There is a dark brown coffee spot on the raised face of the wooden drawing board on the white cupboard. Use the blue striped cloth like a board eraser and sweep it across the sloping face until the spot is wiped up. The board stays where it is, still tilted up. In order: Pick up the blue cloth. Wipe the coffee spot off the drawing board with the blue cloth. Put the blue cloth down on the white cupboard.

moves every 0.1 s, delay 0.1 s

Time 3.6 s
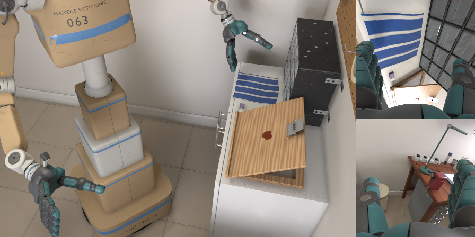C545 R420739393581509443447471420157t500404681i543593684m514593684r486593684l457593684e333706501 L586740590555575463578438493156t500597680i543407683m514407683r486407683l457407683e519621647

hold
L501504498501498500500t500497500i500503500m500503500r500503500l500503500
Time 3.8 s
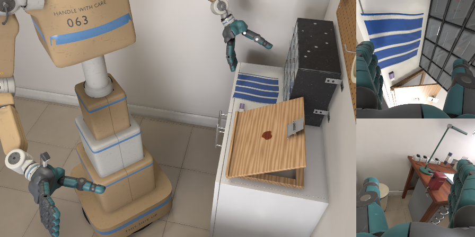C545 R420739393581509443447471420157t500404681i543593684m514593684r486593684l457593684e333706501 L586740589555575463578438493156t500597680i543407683m514407683r486407683l457407683e519620646

L504511495502496500500t500491500i500508500m500508500r500508500l500508500
L505514493503496501500t500491501i500504501m500504501r500504501l500504501
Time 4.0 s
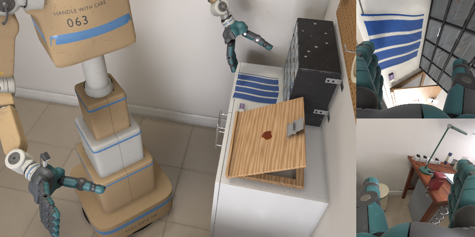C545 R420739393581509443447471420157t500404681i543593684m514593684r486593684l457593684e333706501 L587742589556575465578438494156t500595681i543408684m514408684r486408684l457408684e518623647

L505514494505496502500t500493503i500502501m500502501r500502501l500502501
L505513493506496504500t500500499i500501500m500501500r500501500l500501500
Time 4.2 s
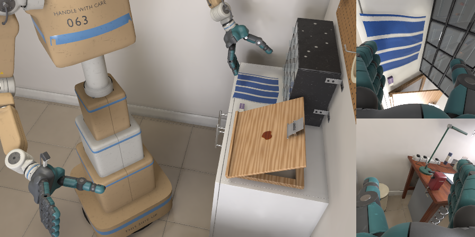C545 R420739393581509443447471420157t500404681i543593684m514593684r486593684l457593684e333706501 L589745587557576468579439495151t500589681i543412684m514412684r486412684l457412684e516630648

L504513493507496506500t500498499i500503499m500503499r500503499l500503499
L504513493508497508500t500499498
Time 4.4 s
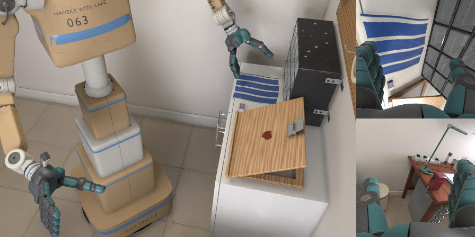C545 R420739393581509443447471420157t500404681i543593684m514593684r486593684l457593684e333706501 L590749585555579474581441494150t500588682i543413684m514413684r486413684l457413684e515637648

L505513493509498510500t500498498i500503499m500503499r500503499l500503499
L505513492508499512500t500498500i500501500m500501500r500501500l500501500
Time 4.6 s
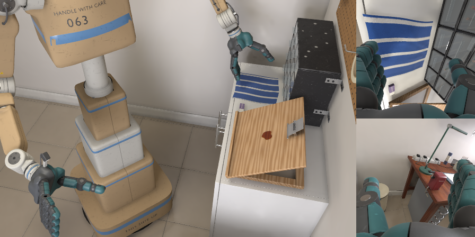C545 R420739393581509443447471420157t500404681i543593684m514593684r486593684l457593684e333706501 L591752584551584480584447492146t500587681i543415684m514415684r486415684l457415684e516642646

L506512492508499513500t500489503i500505501m500505501r500505501l500505501
L506512493508500515500t500498500i500503500m500503500r500503500l500503500
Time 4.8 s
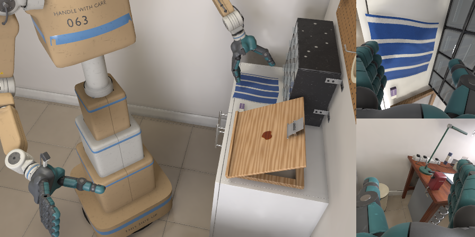C545 R420739393581509443447471420157t500404681i543593684m514593684r486593684l457593684e333706501 L593756582543589486589455490144t500586681i543416683m514416683r486416683l457416683e518647643

L506513492507501516500t500494502i500503501m500503501r500503501l500503501
L506513492506501517500t500487502i500505501m500505501r500505501l500505501
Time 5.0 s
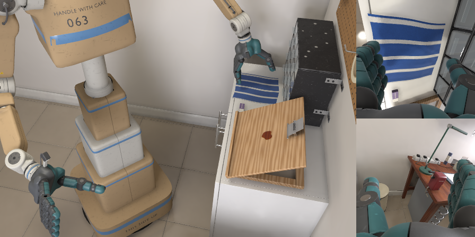C545 R420739393581509442447471420157t500404681i543593684m514593684r486593684l457593684e333706501 L595759581533594491593466487137t500582682i543419684m514419684r486419684l457419684e521653638

L506513492505502518500t500500499i500501500m500501500r500501500l500501500
L506513492505502519500t500496500i500502500m500502500r500502500l500502500
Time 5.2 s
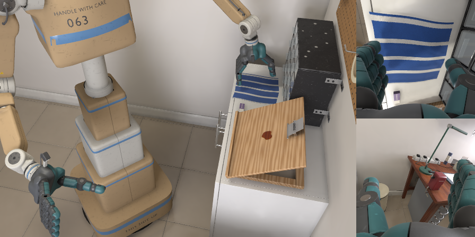C545 R420739393581509442447471420157t500404681i543593684m514593684r486593684l457593684e333706501 L596762579520598495597479485131t500577683i543421684m514421684r486421684l457421684e524659632

L505513493504502517500t500508497i500498499m500498499r500498499l500498499
L502513495502501510500t500507498
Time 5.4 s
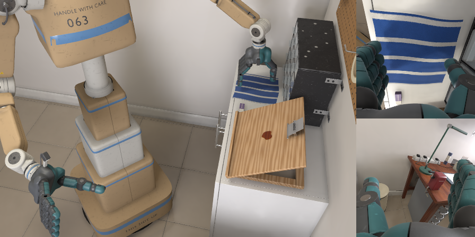C545 R420739393581509442447471420157t500404681i543593684m514593684r486593684l457593684e333706501 L598766577506600498598494482131t500577682i543421684m514421684r486421684l457421684e527666622

R498498501 L499513499502500503500
L498512502
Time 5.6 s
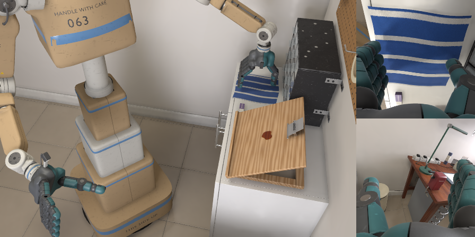C545 R421739393581509442447471420157t500404681i543593684m514593684r486593684l457593684e333706501 L598769576500600499598500482136t500582681i543420684m514420684r486420684l457420684e530670614

L498510502
L499508501500500499500
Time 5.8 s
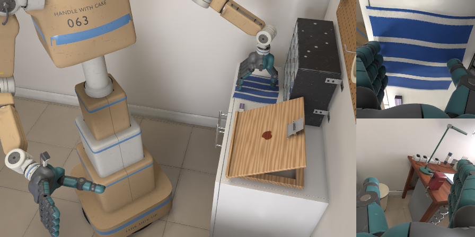C545 R420739393581509442447471420157t500404681i543593684m514593684r486593684l457593684e333706502 L598772577500600500598500481138t500583681i543419684m514419684r486419684l457419684e530673612

L500505500
L500502500
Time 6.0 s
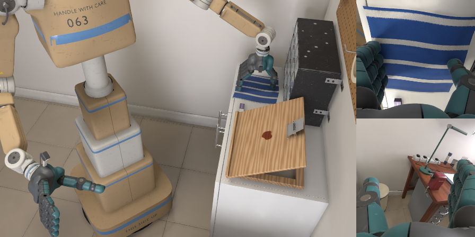C545 R420739393581509442447471420157t500404681i543593684m514593684r486593684l457593684e333706502 L598774577500600500598500481139t500584680i543419684m514419684r486419684l457419684e529674611

L499499501
hold
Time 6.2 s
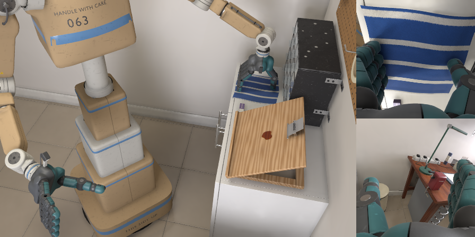C545 R420739393581509443447471420157t500404681i543593684m514593684r486593684l457593684e333706502 L598775577500600500598500481139t500584680i543419684m514419684r486419684l457419684e529675610

hold
hold
